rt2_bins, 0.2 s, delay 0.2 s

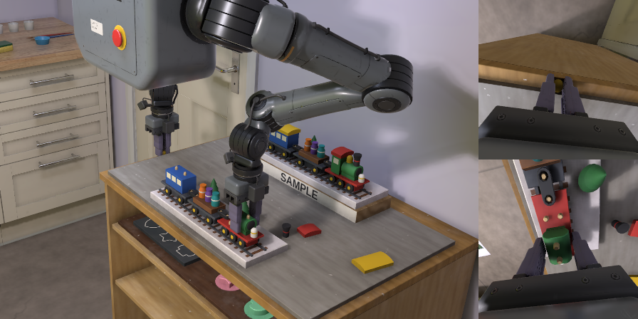R 169 -142 89, 0 0 -100, 100 0 0, 46. L 310 438 15, 0 0 -100, 100 0 0, 16. Base. Camera -677 -1137 871, 58 70 -43, 78 -62 4

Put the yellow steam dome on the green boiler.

0 128 128 147 128 128 128 130 128 127 139 128 128 128 224 128 128 128
